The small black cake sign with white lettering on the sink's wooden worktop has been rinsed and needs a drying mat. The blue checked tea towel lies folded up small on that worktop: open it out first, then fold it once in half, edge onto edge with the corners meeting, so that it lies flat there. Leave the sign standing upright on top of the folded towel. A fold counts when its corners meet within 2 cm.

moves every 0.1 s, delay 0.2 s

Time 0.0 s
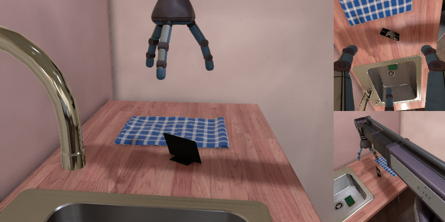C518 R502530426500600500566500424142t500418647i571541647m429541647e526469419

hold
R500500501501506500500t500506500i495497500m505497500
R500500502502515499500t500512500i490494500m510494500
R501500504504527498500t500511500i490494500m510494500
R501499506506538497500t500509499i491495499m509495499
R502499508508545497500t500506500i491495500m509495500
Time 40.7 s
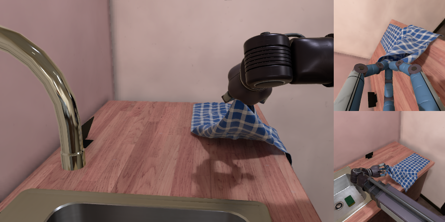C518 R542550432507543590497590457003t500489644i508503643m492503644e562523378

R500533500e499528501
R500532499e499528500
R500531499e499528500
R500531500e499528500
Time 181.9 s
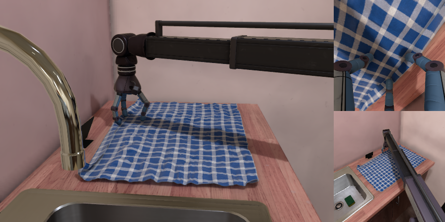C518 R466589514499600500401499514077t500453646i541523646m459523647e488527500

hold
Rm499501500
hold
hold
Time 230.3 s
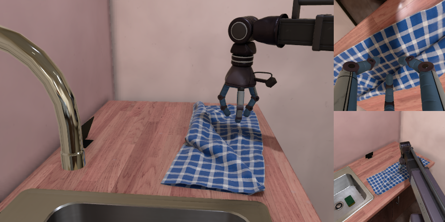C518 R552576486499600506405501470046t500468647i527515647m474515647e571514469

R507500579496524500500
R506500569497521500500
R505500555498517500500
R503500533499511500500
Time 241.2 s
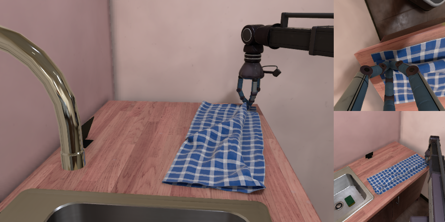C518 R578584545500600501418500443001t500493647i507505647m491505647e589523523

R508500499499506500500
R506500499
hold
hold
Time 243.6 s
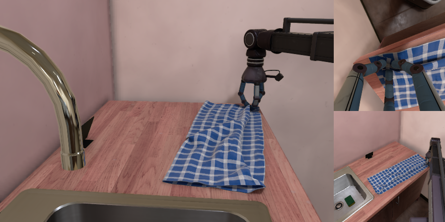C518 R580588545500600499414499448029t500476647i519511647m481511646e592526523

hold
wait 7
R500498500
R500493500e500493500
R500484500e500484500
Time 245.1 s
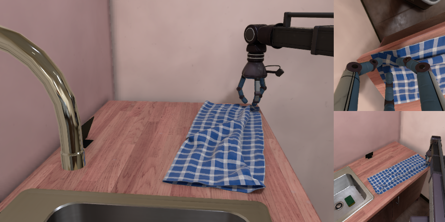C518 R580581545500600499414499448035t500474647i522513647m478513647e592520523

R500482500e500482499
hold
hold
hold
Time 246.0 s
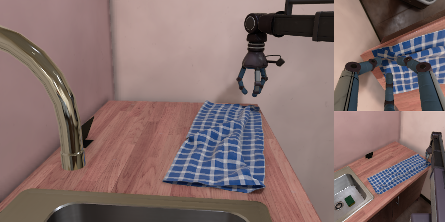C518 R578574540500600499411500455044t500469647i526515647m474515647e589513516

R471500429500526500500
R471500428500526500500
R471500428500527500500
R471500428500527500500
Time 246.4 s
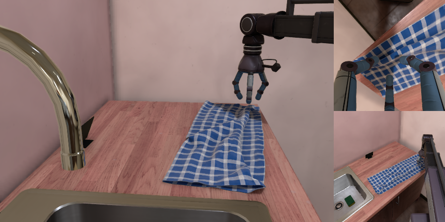C518 R568574517500600500402500482051t500466647i529517647m471517647e582513493

R472500430500526500500
R476500439500523500500
R481500451500518501500
R488500470499511501500
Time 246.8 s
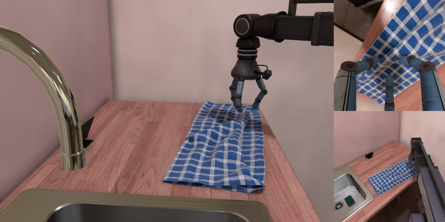C518 R558574493501600501401501513052t500466647i529517647m471517647e575513472

hold
R498500496499502500500
hold
R500500500
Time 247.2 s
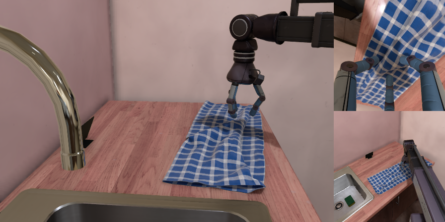C518 R554574483500600501403500525052t500466647i529517647m471517647e573513466

hold
hold
R500500496t500503500i497498500m503498500
R499500491t500505500i495497500m505497500
R498500487t500505500m505497500
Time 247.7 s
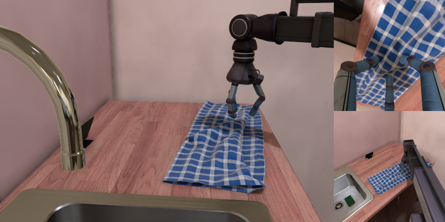C518 R554574483500600500403500526051t500466647i529517647m471517647e573513466

R498500487t500505500i496498500m504497500
R498500491t500506498i492496497m508495497
Rt500502500i499499500m501499500
hold
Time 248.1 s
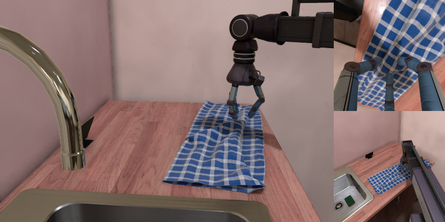C518 R554574478500600500403500526037t500473646i523513646m477513647e572513462

hold
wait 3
R500502500
R500509500e501509500
R500518500e501518500
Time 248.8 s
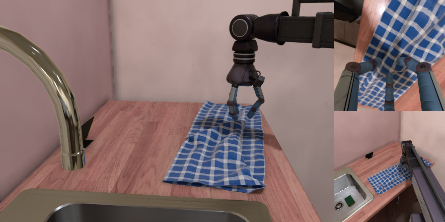C518 R553575478500600500403500526037t500473647i523513647m477513647e572513462

R500527500e501524500
R500531500e501528500
R500531500e501528500
R500526500e501527500
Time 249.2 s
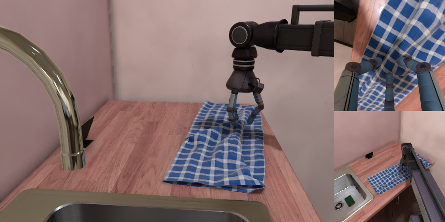C518 R553583478500600500403500526037t500473647i523513647m477513647e572520462

R500518500e501518500
hold
hold
hold
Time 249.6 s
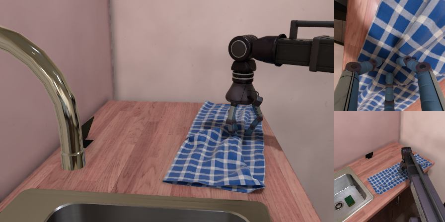C518 R553589478500600500403500526037t500473647i523513647m477513647e572527462

hold
Rt500501500i498500500m501499500
Rt500505500i495498500m505497500
hold
Rt500505500i495497500m505497500
Rt500505500i495497500m505497500
Rt500505500i495497500m505497500
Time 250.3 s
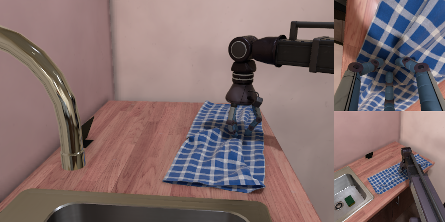C518 R553589478500600500403500526027t500479647i519511647m481511647e572527462

Rt500505500i495497499m505497499
Rt500505500i494497499m506497499
Rt500505500i495497499m505497499
Rt500505500i495497500m505497500
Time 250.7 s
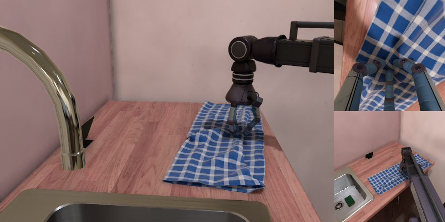C518 R553589478500600500403500526016t500484647i514509647m486508647e572527462

Rt500505500i496497500m504497500
Rt500505500i496497500m504497500
Rt500505500i495497500m505497500
Rt500506499i494496499m506497499
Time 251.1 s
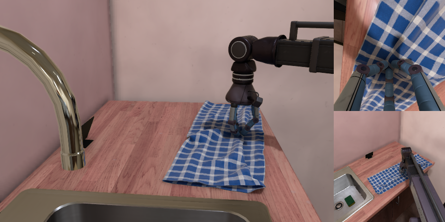C518 R553589478500600500403500526007t500489647i511506647m489505647e572527462

Rt500506500i498499499m507497499
Rt500506499m503499498
Rt500506500
R501500499t500503498i494497497m507497496
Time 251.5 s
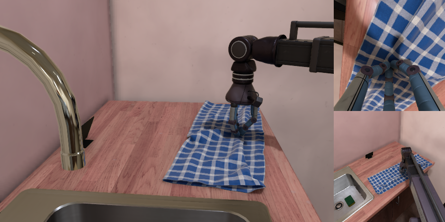C518 R553588478500600500403500526001t500495647i510506648m491504648e572527462

Rt500505496i490494495m511494494
Rt500507495i487492493m515492493
hold
hold
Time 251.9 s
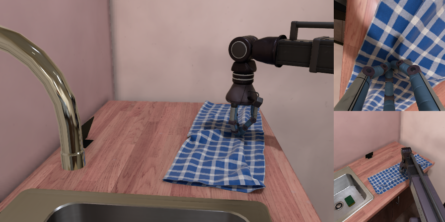C518 R554589478500600500403500526000t500496646i508504647m492504647e572527462

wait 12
R500499500
R500493500e501493500
R500484500e501484500
R500476500m513493492e501477500
R500473500e501474500
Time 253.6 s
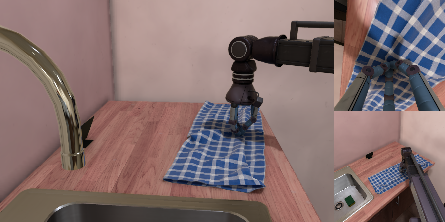C518 R554588478500600500403500526000t500496647i507504647m493504648e572525462

R500477500e501477500
R500486500e501486500
hold
hold
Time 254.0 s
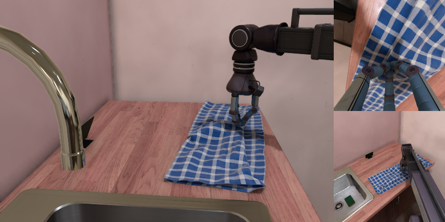C518 R554579478500600500403500526000t500496647i507505647m493504648e572517462

hold
hold
Rt500505497i493495496m509495495
R498500500500496500500t500502498i496497497m506497496
R496500499500488500500t500491500i505503500m496503499
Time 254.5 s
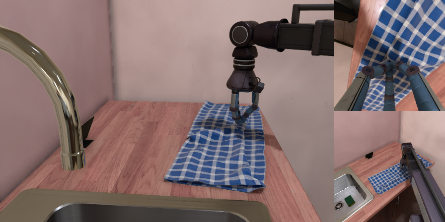C518 R554579478500600500403500526000t500495647i507505647m493504648e572517462

R493500499500477500500t500481500i516509500m484510499
R490500498500466501500t500477500i519512500m480512499
R489500498500461501500t500480500m483510500
R490500498500463500500t500489500i509505500
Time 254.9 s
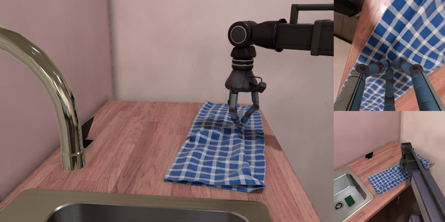C518 R552579478500600500400500504026t500479647i518511646m482511647e571517462

R493500499500472500500m496502500
R496500499t500499500m499500500
hold
hold
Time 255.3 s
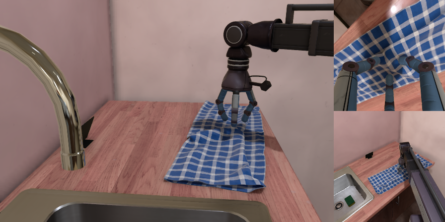C518 R549579477500600500405500469047t500468647i527516646m473516647e568517461

hold
R500500500500500500500
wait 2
R500502500
R500508500e500508500
R500516500e500516500
R500523500e500523500
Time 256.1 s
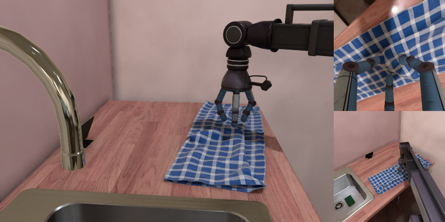C518 R549579477499600500405500467047t500468647i527516647m473516647e568518461

R500525500e500526500
R500521500e500521500
hold
R500505500
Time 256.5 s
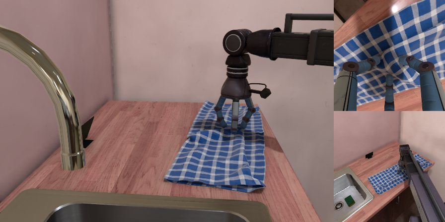C518 R549586477499600500405500467047t500468647i527516647m473516647e568525461

hold
hold
Rt500501500
Rt500505500i496497500m504497500
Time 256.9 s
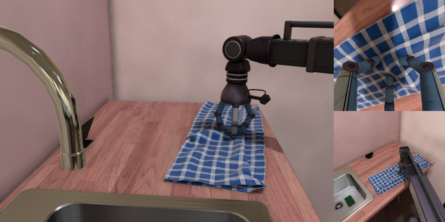C518 R549588477499600500405500467047t500468647i527516647m473516647e568527461

hold
Rt500505500m504497500
Rt500505500i496498500m505498500
Rt500505500i496498500m505498500
Rt500505500i496498500m505498500
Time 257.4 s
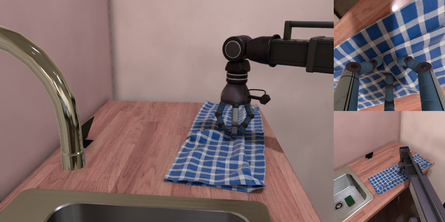C518 R549588477499600500405500467036t500475647i523513647m477513647e568527461

Rt500505500i496498500m505497500
Rt500505500i496498500m505497500
Rt500505500i496498500m505497500
Rt500505500i496498500m505497500
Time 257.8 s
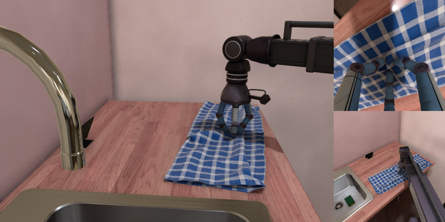C518 R549588477499600500405500467023t500481647i518510647m484510647e568527461

Rt500505500i496497500m505497500
Rt500505500i496497500m505497500
Rt500506500i495497500m505497500
Rt500506500i495498500m505497500
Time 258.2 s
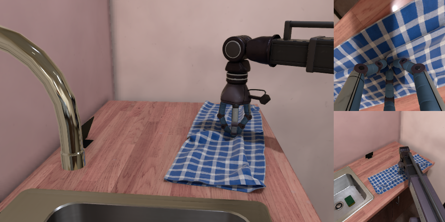C518 R549588477499600500405500467013t500486647i514508647m488507647e568527461

Rt500506499i495497499m506496499
Rt500507499i494497499m507496499
Rt500508499i493496499m507496499
Rt500504498i495498498m505497498
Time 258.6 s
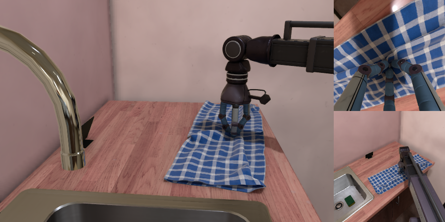C518 R549588477499600500405500467007t500490648i513507648m491505648e568527461

Rt500509495i489494494m510494494
Rt500513493i485491491m515491491
hold
hold
Ri486492493
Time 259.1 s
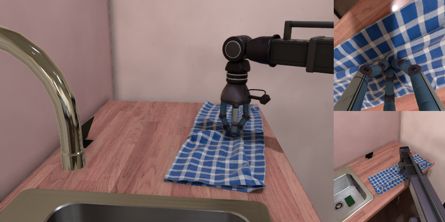C518 R549588477499600500405499467004t500491648i511506648m493505648e568527461

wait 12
R500499500
R500494500e500494500
R500486500e500486500
R500477500e500479500
